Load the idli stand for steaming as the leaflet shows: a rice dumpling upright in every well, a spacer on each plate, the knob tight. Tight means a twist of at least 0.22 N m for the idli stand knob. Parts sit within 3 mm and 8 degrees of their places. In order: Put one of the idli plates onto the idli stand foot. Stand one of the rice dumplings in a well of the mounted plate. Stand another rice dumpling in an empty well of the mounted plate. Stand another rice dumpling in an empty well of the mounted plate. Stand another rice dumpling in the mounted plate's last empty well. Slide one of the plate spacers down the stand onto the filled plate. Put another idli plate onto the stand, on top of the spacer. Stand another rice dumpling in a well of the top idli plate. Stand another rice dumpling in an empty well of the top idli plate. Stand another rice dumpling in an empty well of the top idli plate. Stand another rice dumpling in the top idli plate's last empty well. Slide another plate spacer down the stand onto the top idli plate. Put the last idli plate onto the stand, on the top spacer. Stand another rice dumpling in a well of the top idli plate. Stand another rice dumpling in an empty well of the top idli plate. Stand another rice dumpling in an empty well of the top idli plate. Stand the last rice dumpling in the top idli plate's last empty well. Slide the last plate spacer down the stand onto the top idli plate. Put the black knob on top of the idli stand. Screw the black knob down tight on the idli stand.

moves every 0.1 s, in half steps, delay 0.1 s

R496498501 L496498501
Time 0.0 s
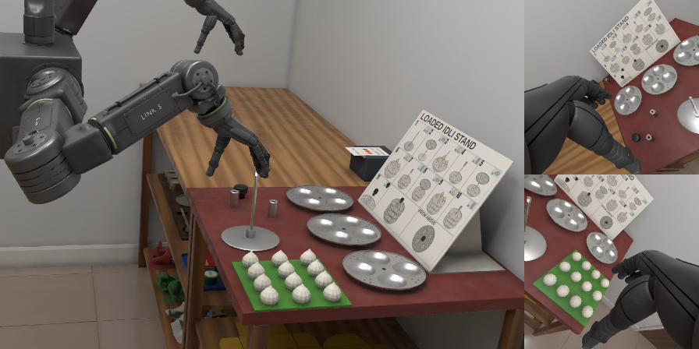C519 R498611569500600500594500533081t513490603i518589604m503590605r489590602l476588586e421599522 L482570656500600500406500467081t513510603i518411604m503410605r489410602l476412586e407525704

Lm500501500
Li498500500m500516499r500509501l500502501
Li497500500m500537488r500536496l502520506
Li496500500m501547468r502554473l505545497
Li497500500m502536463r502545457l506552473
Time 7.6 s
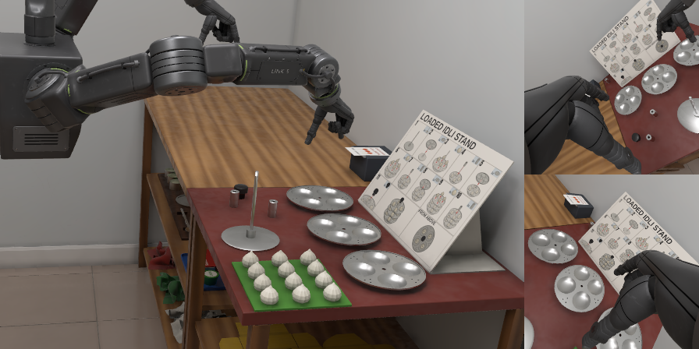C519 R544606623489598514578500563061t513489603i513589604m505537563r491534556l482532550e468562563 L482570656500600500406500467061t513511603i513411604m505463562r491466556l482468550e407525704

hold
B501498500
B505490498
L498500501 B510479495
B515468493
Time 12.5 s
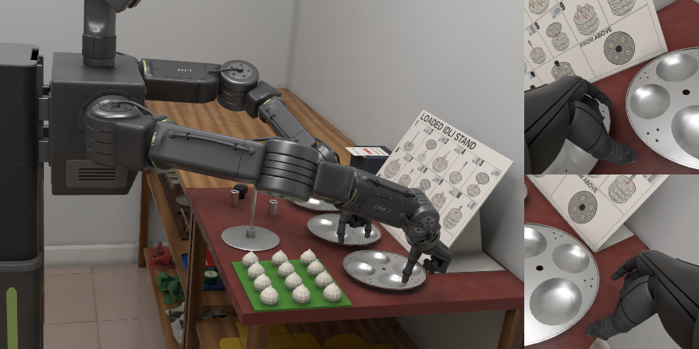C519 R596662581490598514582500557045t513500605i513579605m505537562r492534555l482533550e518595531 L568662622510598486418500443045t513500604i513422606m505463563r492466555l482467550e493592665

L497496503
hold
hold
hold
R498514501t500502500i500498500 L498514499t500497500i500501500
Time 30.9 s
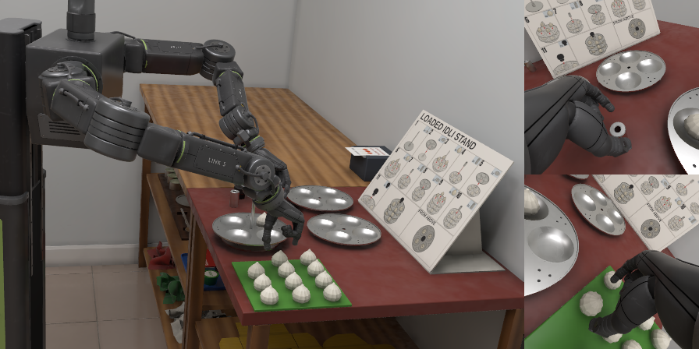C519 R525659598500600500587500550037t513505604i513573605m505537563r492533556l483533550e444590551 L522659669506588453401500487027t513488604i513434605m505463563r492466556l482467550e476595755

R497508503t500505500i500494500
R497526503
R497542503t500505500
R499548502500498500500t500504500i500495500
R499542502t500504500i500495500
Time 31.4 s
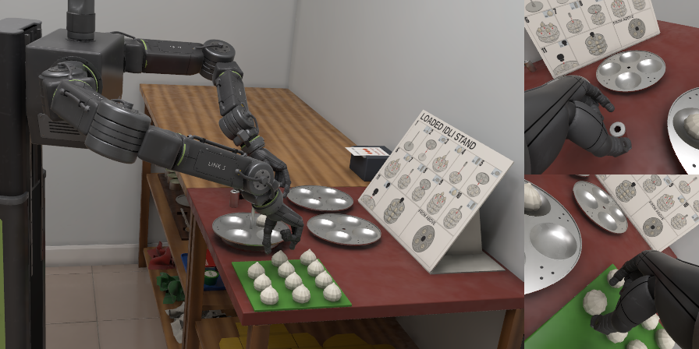C519 R525663598500600500587500550030t513509604i513568605m505537563r492533556l483533550e445591552 L522659669506588453401500487027t513488604i513434605m505463563r492466556l482467550e476595755

Rt500504500i500495500
R497510503500500500500t500504500i500495500
Rt500504500i500495500
Rt500504500i500496500
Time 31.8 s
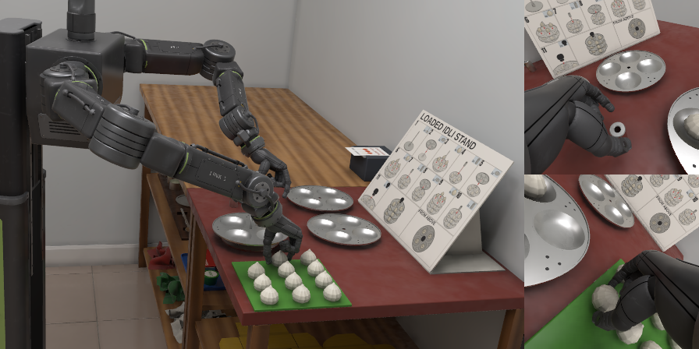C519 R525668599500600500586500550022t513514604i513562605m505537563r492533556l483533550e446594553 L522659669506588453401500487027t513488604i513434605m505463563r492466556l482467550e476595755

R498498501t500501500i500501500
Rt500504499i500496499m500500499r500501499
Rt500505499i500494499m500500497r500500498l500500498
R499492502t500505499r500500497
R499480502i501494499m500500497l500500498e502490499
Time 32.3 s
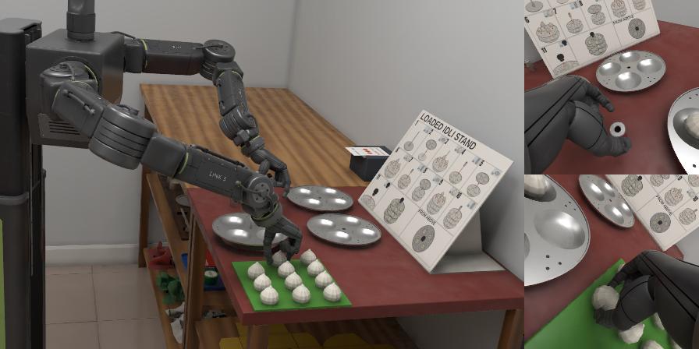C519 R525668598500600500586500550019t513516604i512560605m505537560r492533554l482533548e446594553 L522659669506588453401500487027t513488604i513434605m505463563r492466556l482467550e476595755

R490462509500504500500t500506499i501494499m500500497r500500498l500500498e493482496
R478446523500512500500r500500498e488472493
R457444544500522500500m500500498l500500498e483476491
R436452567500532500500e485486492
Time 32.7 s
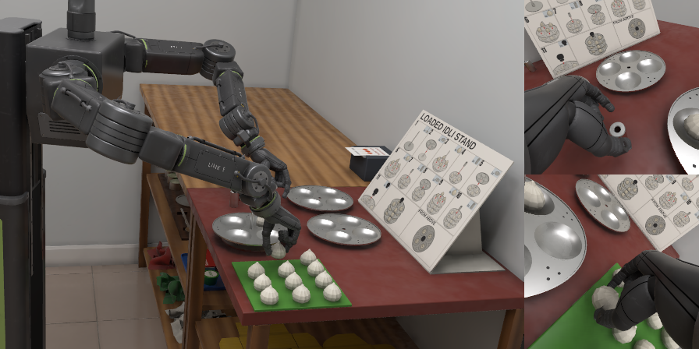C519 R523661601500600500589500545018t512517604i513559605m505537557r492533551l482533546e444590551 L522659669506588453401500487027t513488604i513434605m505463563r492466556l482467550e476595755

R419474580500538500500
R409496587500544500500t501505500m500500499r500501499l500501499
R412518584502542499500
R425532572501536498500
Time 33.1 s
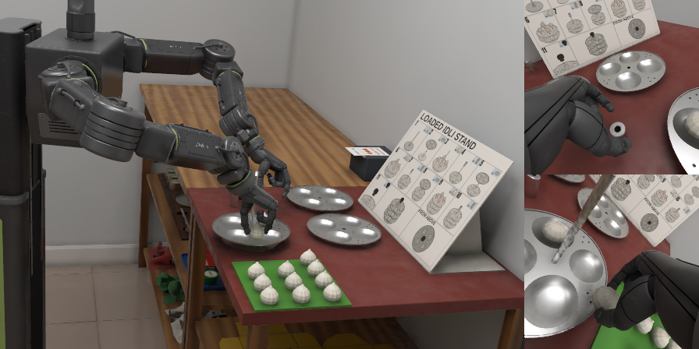C519 R509659614499600500597501524018t513517604i513559605m505537556r492534550l482534545e444591551 L522659669506588453401500487027t513488604i513434605m505463563r492466556l482467550e476595755

R446530551501526498500
R469520530
Rt500506499i500494499r499501499
hold
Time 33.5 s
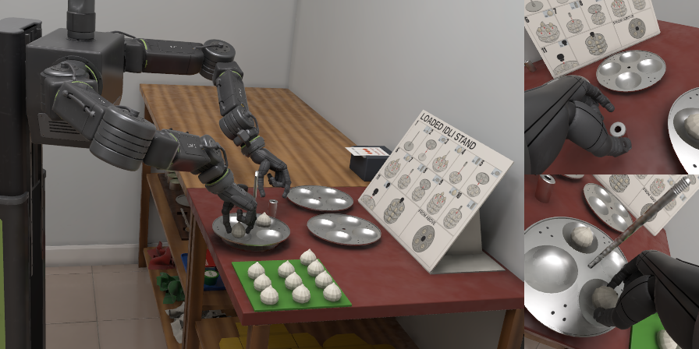C519 R502663621501600500599499513018t513517604i513558605m505537556r492534550l482534545e447595553 L522659669506588453401500487027t513488604i513434605m505463563r492466556l482467550e476595755

R496498501501500502500
hold
R498498501
hold
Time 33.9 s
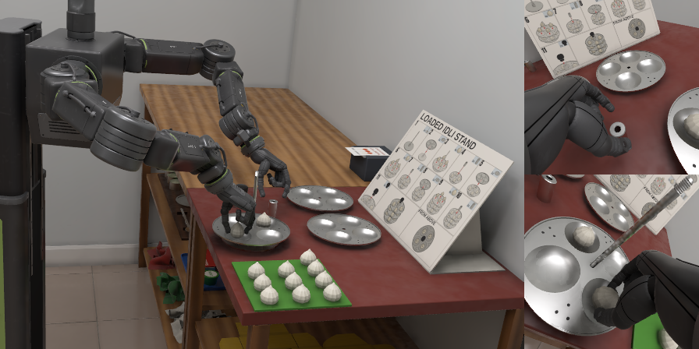C519 R502664621500600500599500513017t513518604i512558605m505537556r491535549l482534545e447595553 L522659669506588453401500487027t513488604i513434605m505463563r492466556l482467550e476595755

R498500501t500504499i501496499
R501506502t500501500i500499500
R501512502t500499500i500501500
R501508502t500499500i500501500
R500498500t500498500i500502500
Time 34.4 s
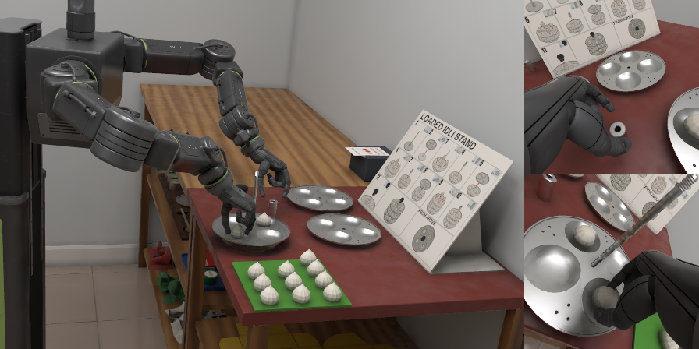C519 R502665621500600500599500513019t513517604i512559605m505537556r491535549l482534545e448595553 L522659669506588453401500487027t513488604i513434605m505463563r492466556l482467550e476595755

R498486501t500497500i500503500
R498476501t500494500i500507500m500500501r500500501l500500501
R498464501t500489500i500512500m500500504l500499503
R504456499498498499500t500491500m500500505r500500502e498476499 Le501500498
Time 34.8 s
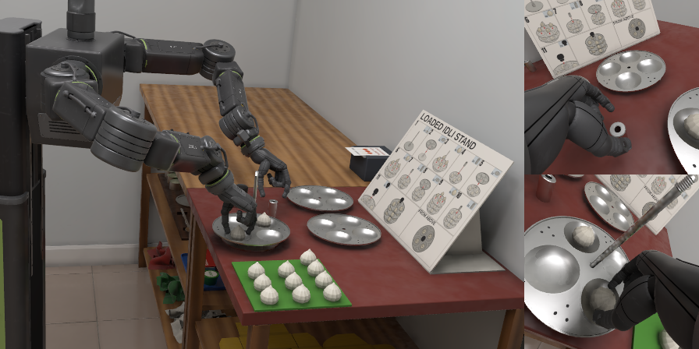C519 R502663621500600501599500513025t513513604i512564605m505537556r491535550l482534545e447594553 L522659669506588453401500487027t513488604i513434605m505463563r492466556l482467550e476595755

R531462487493490498500i500507500l501499503e502472501
R563474473489480497500t500498500m500500503r500500502l501499502
R596490457486472496500
R614500448483466492500r500500502l500500502
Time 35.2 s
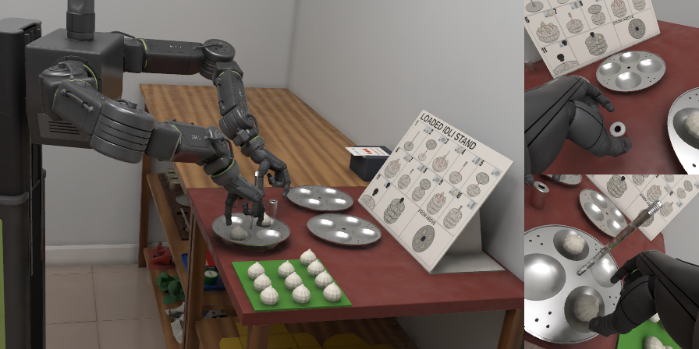C519 R509657618501600496598500519037t513505604i512573605m505537561r491535552l482533548e448590553 L522658669506588453401500487027t513488604i513434605m505463563r492466556l482467550e476595755

R623506443481464491500l500500501
R625508442481462491500r500500502e543488533
R617506445481464491500e547486538
R604504451483470492500
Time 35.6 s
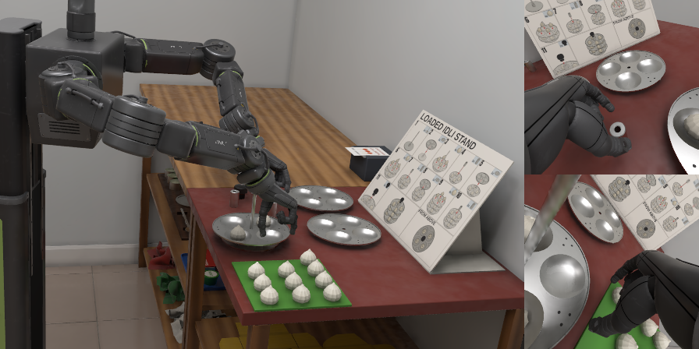C519 R529659609505599487592500539037t513505604i512573605m505536562r491535554l482533550e454588558 L522659669506588453401500487027t513488604i513434605m505463563r492466556l482467550e476595755

R571502466488480493500r500499501
hold
hold
hold
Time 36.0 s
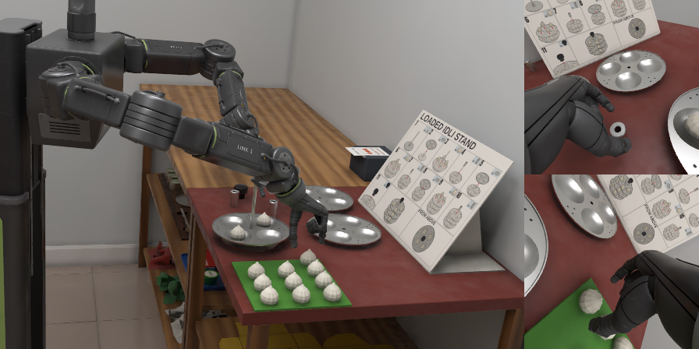C519 R541659603510598482587500550037t513505604i512573605m505536562r491534555l482532550e458588562 L522659669506588453401500487027t513488604i513434605m505463563r492466556l482467550e476595755

R498498501
hold
hold
R498518501500498500500t500505500i500495500
R498536501
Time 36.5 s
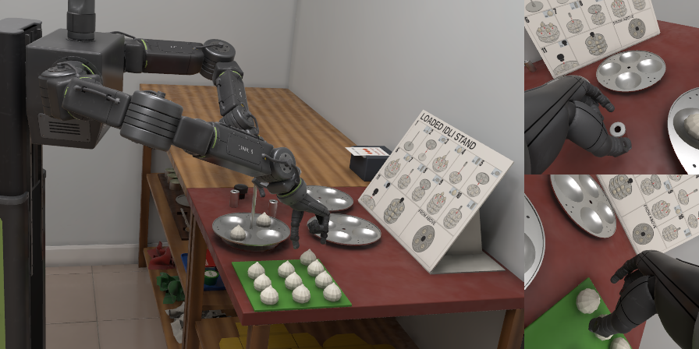C519 R541659603510598482587500550037t513505604i512573605m505536562r491534555l482532550e458588562 L522659669506588453401500487027t513488604i513434605m505463563r492466556l482467550e476595755

R498550501i500495500
R499548502502498499500t500504500i500495500
R499534502t500504500i500495500
Rt500504500i500495500
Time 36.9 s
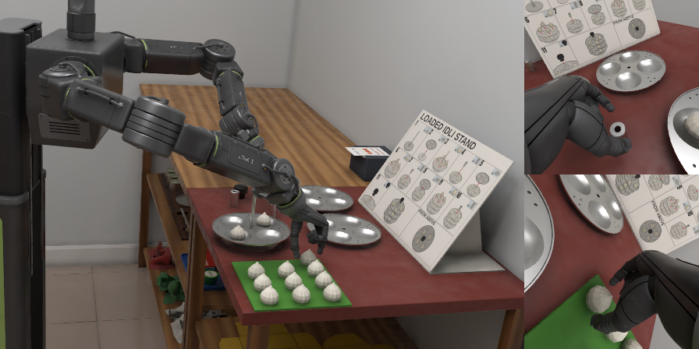C519 R541666603510598482586500550029t513510604i512567605m505536562r491534555l482532550e459591563 L522659669506588453401500487027t513488604i513434605m505463563r492466556l482467550e476595755

Rt500504500i500495500
R496500501t500504500i500495500
Rt500504500i500495500
Rt500504500i500495500
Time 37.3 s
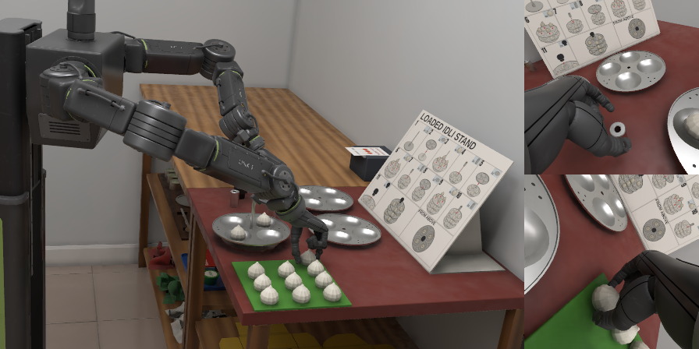C519 R541668603511598483586500551021t513515605i512561605m505536562r491534555l482532550e459593563 L522659669506588453401500487027t513488604i513434605m505463563r492466556l482467550e476595755

Rt500502500i501497500
R498496501t500506499i501494499m500500498r500500498l500501498
R498486501m500500497l501500498
R498470501t500507499i500492499r500500497
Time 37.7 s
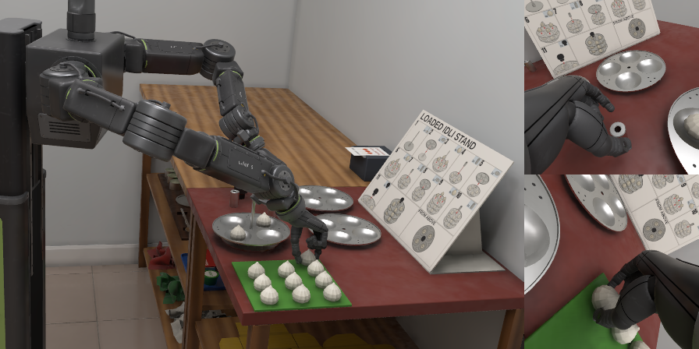C519 R541668603511598483586500551019t513516604i513560606m505537560r491534554l482533548e459592563 L522659669506588453401500487027t513488604i513434605m505463563r492466556l482467550e476595755

R495436504m500500497l501500498e492466494
R490404509500496500500r500500498e487450491
R482380516500486500500t501507499m500500498r500500498
R470370526500476500500
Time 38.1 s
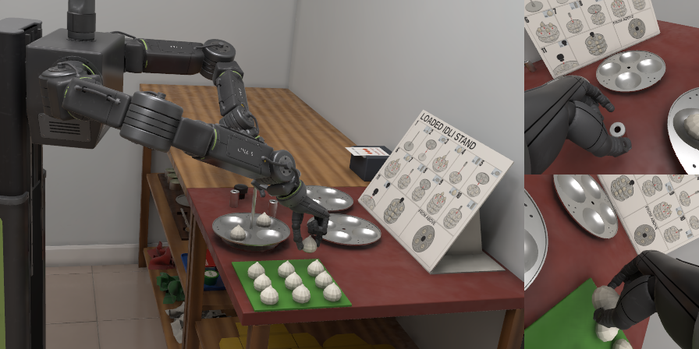C519 R540655604511598483585499553018t513517604i512558606m505537557r492534552l483533546e457586561 L522659669506588453401500487027t513488604i513434605m505463563r492466556l482467550e476595755

R456372534500468500500m500501498r500501498l500501499
R443378546500464500500
R430390558498462501500
R418404568499462502500
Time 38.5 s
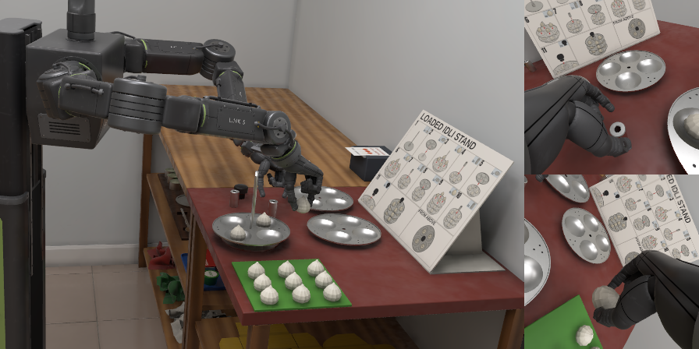C519 R532635610515598485574499568018t513517604i512558606m505537555r492535550l482534545e450579557 L522659669506588453401500487027t513488604i513434605m505463563r492466556l482467550e476595755

R408420577501462502500e474470489
R401434581501462502500
R396450585501462502500
R392464588501462502500
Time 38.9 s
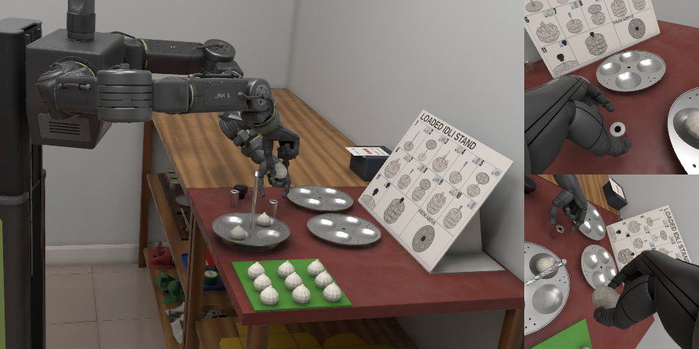C519 R517623623518598488558500582017t513518604i512558606m505537555r492535550l482534545e446575555 L522659669506588453401500487027t513488604i513434605m505463563r492466556l482467550e476595755

R394486587501462502500
R401510583501464502500e509492508
R420542567501466502500
R440570551501468502500
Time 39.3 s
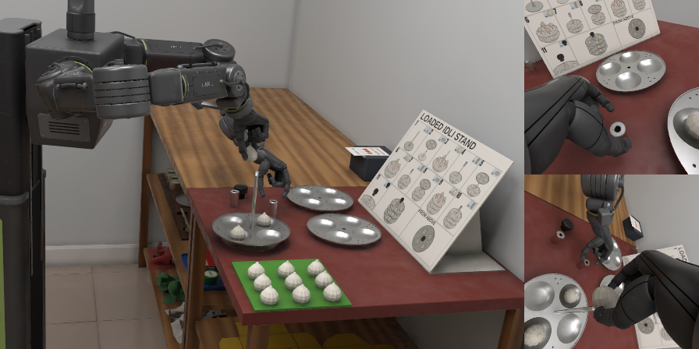C519 R501624636520598492540500592017t513518604i512558606m505537555r492535550l482534545e446574555 L522659669506588453401500487027t513488604i513434605m505463563r492466556l482467550e476595755

R465602529501472502500
R485622513500478500500t499505499i501494498
R498634501502486499500e525554507
R503638497e526554509
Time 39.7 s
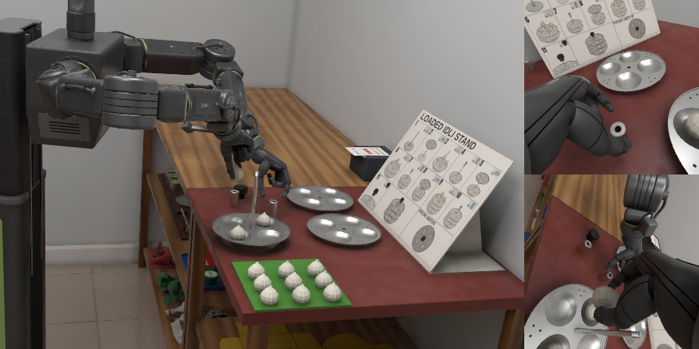C519 R498642640520598494527500596017t512517604i512557605m505537555r492535550l482534545e450581556 L522659669506588453401500487027t513488604i513434605m505463563r492466556l482467550e476595755

R503632497500496500500
R501618498
R499580498
hold
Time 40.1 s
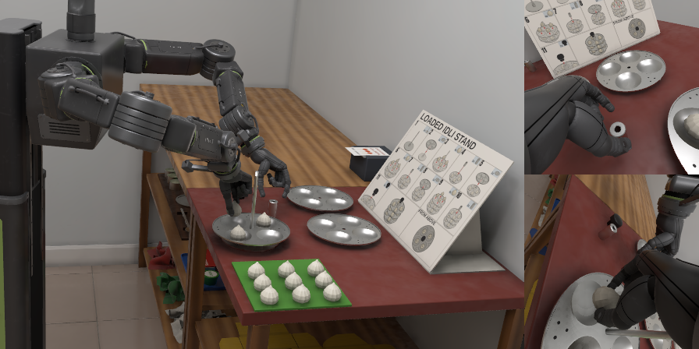C519 R499662639520598495526500597017t512517604i512557605m505537555r492535550l482534545e454589558 L522659669506588453401500487027t513488604i513434605m505463563r492466556l482467550e476595755

hold
R496502501
hold
Rt501506499i501496499
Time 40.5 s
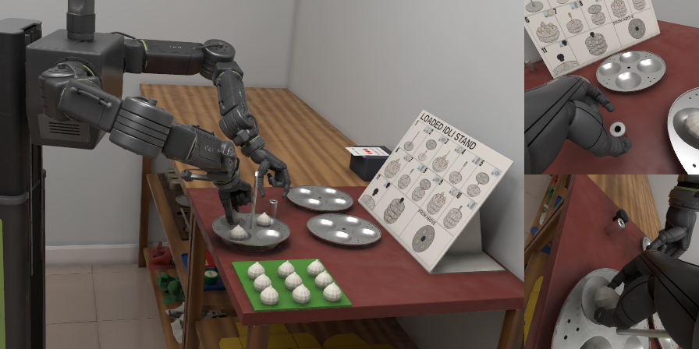C519 R498664639520598495526500597017t512517604i512557605m505537555r492535550l482534545e454590558 L522659669506588453401500487027t513488604i513434605m505463563r492466556l482467550e476595755

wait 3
R499498502
hold
hold
R499504502t500503500i500497500
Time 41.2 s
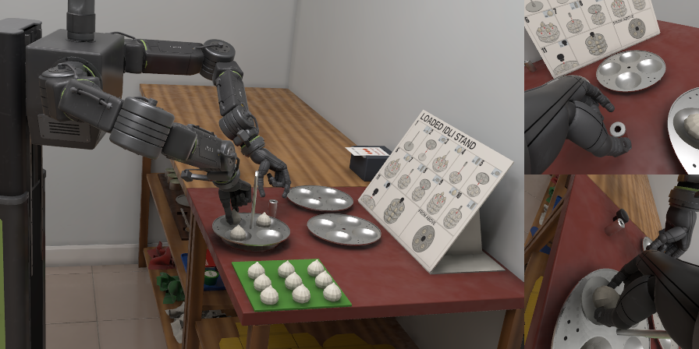C519 R499664639520598495526500597017t512518604i513558605m505537555r492535550l482534545e454590558 L522659669506588453401500487027t513488604i513434605m505463563r492466556l482467550e476595755

R499510504t499500500i500499500
R499506504t500499500i500501500
R499498504t500498500i500502500
R499484502t500498500i500502500
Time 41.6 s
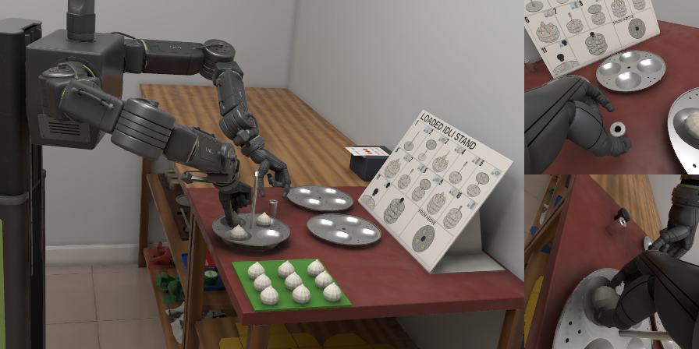C519 R499665639520598495526500597019t512516604i513559605m505537555r492535550l482534545e455591559 L522659669506588453401500487027t513488604i513434605m505463563r492466556l482467550e476595755

R498474501t500497500i500503500
R498464501t500492500i500509500m500499503r500500502l500500501
R493456496t501490500i500512500m500499504l500500502
R474460470502506501500i500510500m500500505
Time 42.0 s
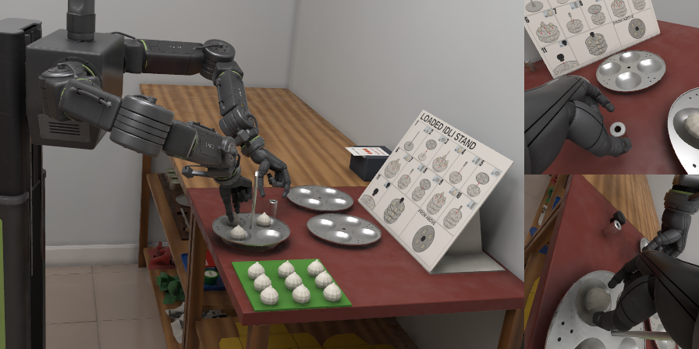C519 R499660639520598495526500597030t512510604i513567605m505537558r492535551l482534546e454589558 L522659669506588453401500487027t513488604i513434605m505463563r492466556l482467550e476595755

R453468441503512503500m500500504r500500502l500500502e427490451
R439482414504522505500i500502500
R437490400504530507500m500500502r500500502
R461494395505534509500r500500502l500500501
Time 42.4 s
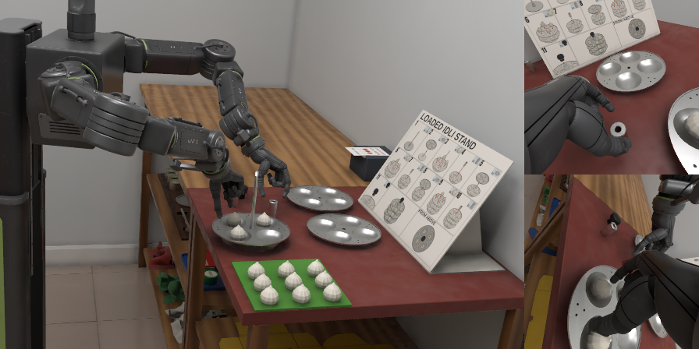C519 R491656627518598495535498593037t513505604i513573605m505537562r492535553l482534548e438589548 L522659669506588453401500487027t513488604i513434605m505463563r492466556l482467550e476595755

R494492395505536509500
R535488400505538509500
R565486404505540509500r500499501
R588484409507542508500
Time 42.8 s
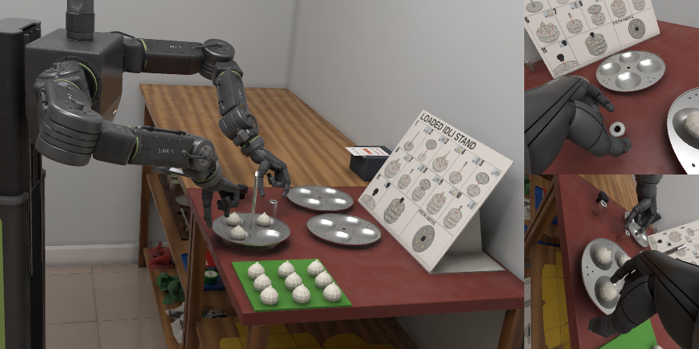C519 R494654610512599495554498584037t513505604i513573605m505537562r492534555l482534549e425591543 L522659669506588453401500487027t513488604i513434605m505463563r492466556l482467550e476595755

R601482418507542508500
R609484424507542508500l501499501e549480517
R615488429505542509500
R613498431505542509500
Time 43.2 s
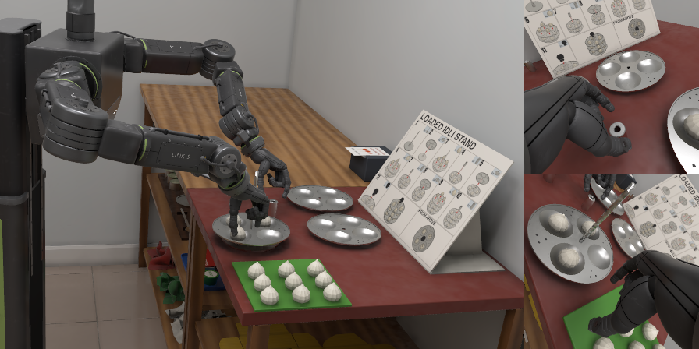C519 R511652597505600498573498569037t513505604i513573605m505537562r492534556l482533550e431589545 L522659669506588453401500487027t513488604i513434605m505463563r492466556l482467550e476595755

R608512435504542507500
R587532447504534505500
R562544463502524501500
R536538479500512500500
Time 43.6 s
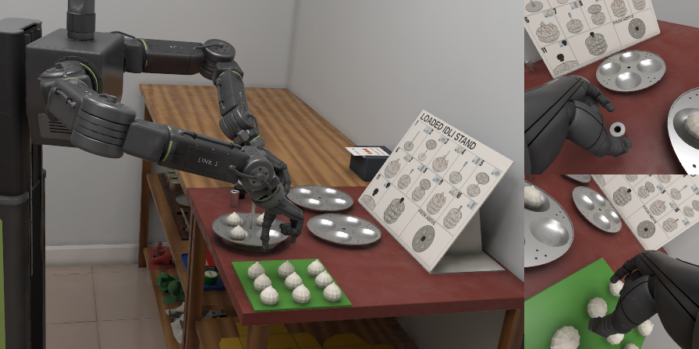C519 R526656588500600500585500553037t513505604i513573605m505537562r492534556l482533550e441589549 L522659669506588453401500487027t513488604i513434605m505463563r492466556l482467550e476595755

hold
hold
hold
hold
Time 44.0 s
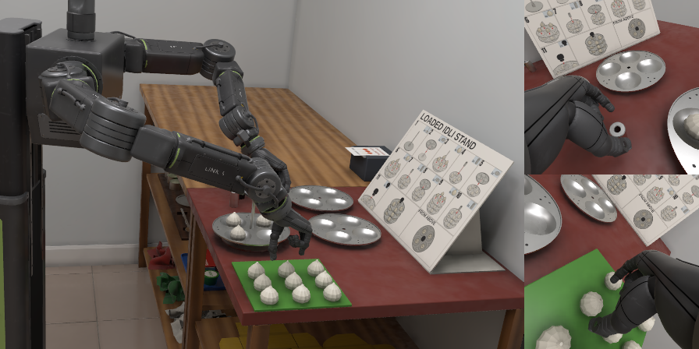C519 R528659586500600500586500551037t513505604i513573605m505537562r492534556l482533550e443590550 L522659669506588453401500487027t513488604i513434605m505463563r492466556l482467550e476595755

R499518504t500503500i500497500
R499536504t500505500i500495500
R499550504i500495500e516510512
R499550502500502500500t500505500i500495500e517512509
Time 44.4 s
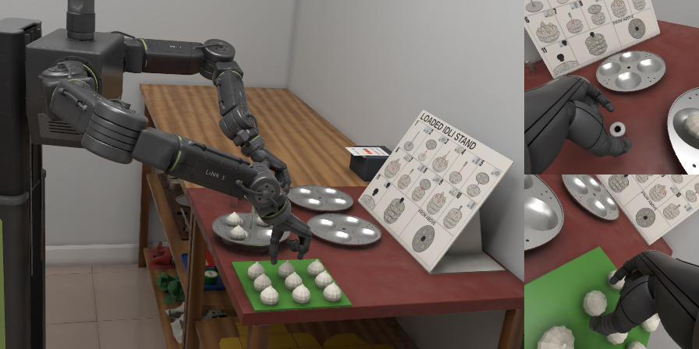C519 R529664587500600500586500551031t513509604i513569605m505537562r492534556l482533550e444592551 L522659669506588453401500487027t513488604i513434605m505463563r492466556l482467550e476595755

R498534501t499504500i500495500
Rt499504500i500495500
R497504503t500504500i500495500
R497500503t500504500i500495500
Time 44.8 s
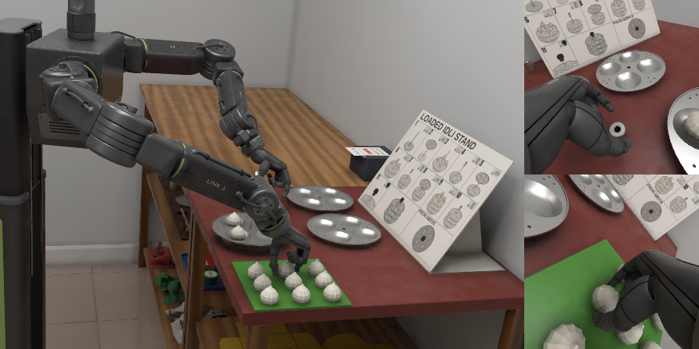C519 R529668586500600500586500550025t512513604i513564605m505537562r492534556l482533550e446593552 L522659669506588453401500487027t513488604i513434605m505463563r492466556l482467550e476595755

Rt500504500i500495500
Rt500504500i500495500
Rt500502500i500497500
R496496501t501505499i501494498m500500498r500500498l500500499
R498486501m500500497l500500498
R498472507t501507499i501493499r500500497
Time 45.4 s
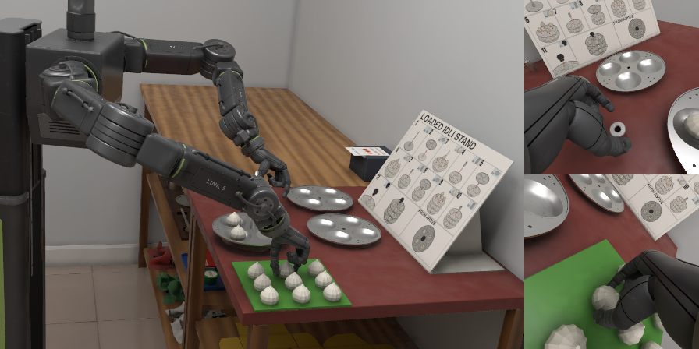C519 R529668587500600500586500550020t513515604i513559605m505537561r492534555l482533549e445592552 L522659669506588453401500487027t513488604i513434605m505463563r492466556l482467550e476595755

R499460532t500508499m500500497l500500498
R496456564m500500497r500500498l500500498
R491462598r500500498
R484472623
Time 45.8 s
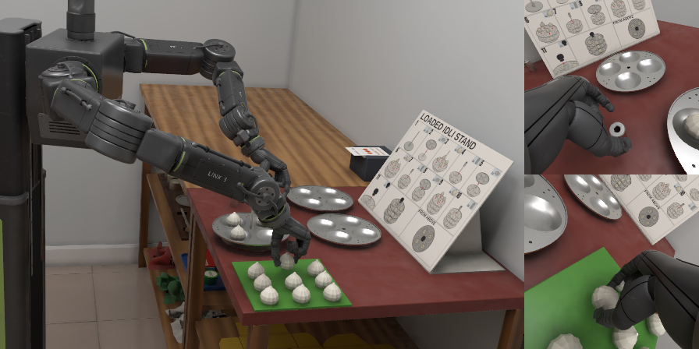C519 R529663592500600500586500550018t513517604i513559606m505537558r492533552l482533547e447589553 L522659669506588453401500487027t513488604i513434605m505463563r492466556l482467550e476595755

R473486635500498500500t500506499m500500498r500501498l500501499
R461500637
R457514623
R460522604
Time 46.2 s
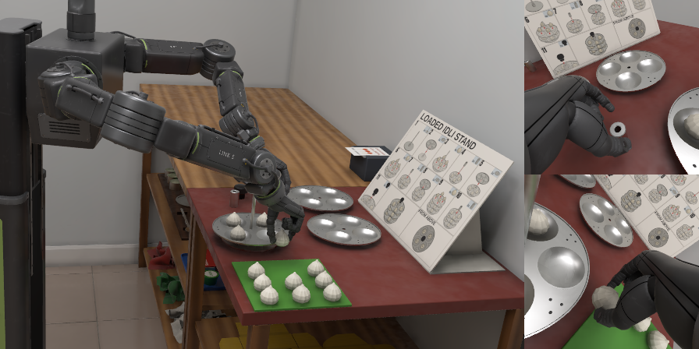C519 R525661611500600499586500551018t513517604i513559606m505537556r492534550l482534546e451587556 L522659669506588453401500487027t513488604i513434605m505463563r492466556l482467550e476595755

R472518569
hold
R493502512
hold
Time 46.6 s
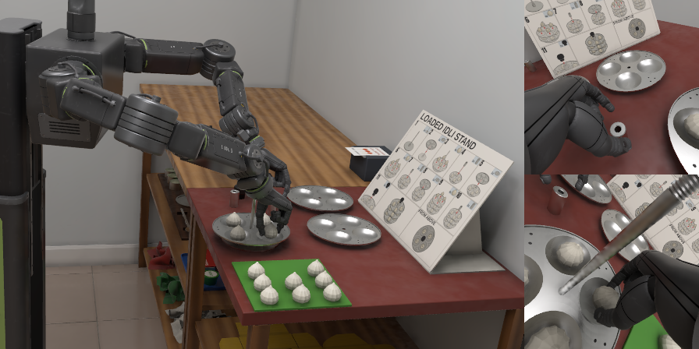C519 R520664624500600500586500551017t513518604i513558606m505537555r492534550l482534545e456589560 L522659669506588453401500487027t513488604i513434605m505463563r492466556l482467550e476595755

hold
hold
R498506501t500502500i500497500 L499512502t500495500i500505500
R499510498t500499500i500501500 L499524504
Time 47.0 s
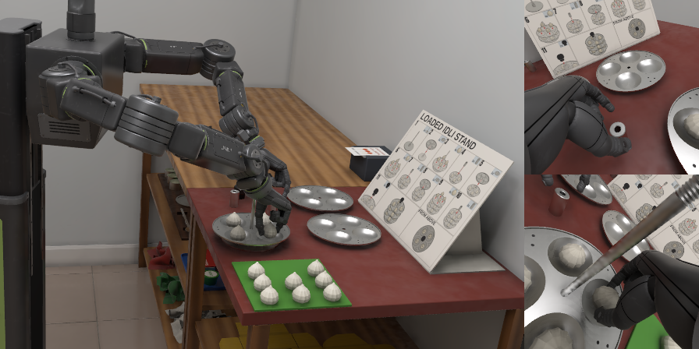C519 R520664624500600500586500551017t512518604i513558606m505537555r492534550l482534545e456590560 L522659669506588453401500487025t513487605i513435605m505463563r492466556l482467550e476595755

R500506500 L499534504t500495500i500505500
R500496500t500498500i500502500 L499532504t500496500i500504500
R498486501t500498500i500502500 L497524503t500496500i500504500
R496476501t500497500i500503500 Lt500496500i500504500
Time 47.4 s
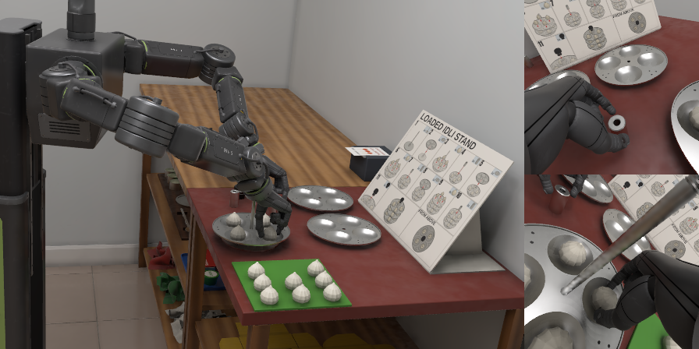C519 R520665624500600500586500551020t512516604i513560606m505537555r492534550l482534545e456590560 L522664669506588453401500487018t513482605i513440605m505463563r492466556l482467550e476598755

R496464501t500492500i500510500m500500503r500500502l500500501 Lt500496500i500504500
R497454497m500500505 Lt500495500i500504500
R503452476504498501500t500495500m500500505 Lt500495500i500504500
R507458452510496505500m500500504r500500502l500500501 L498496501t500495500i499500500
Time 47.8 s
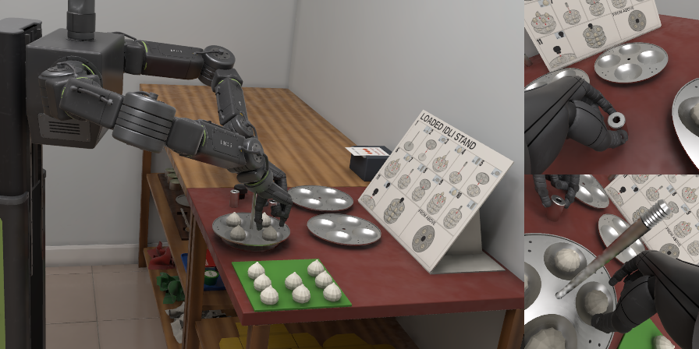C519 R520658623500600500586500551032t512509604i513570606m505537560r492534552l482534546e454587558 L522665669506588453401500487011t513477605i513444605m505463563r492466556l482467550e476599755

R512462421515494508500l500500501 L498486501t500497499i500504499m500500499r500500499
R514468400518494511500r500500502l500500501 L498470501t500493498i501508498m500500498r500500498l501500499
R517468387520494513500r500500502l500500501 L497440497t501490496i502513496m500500497r500500497l501500498e501460504
R516470385520492513500l501499503 L493414490m500500497e501442498
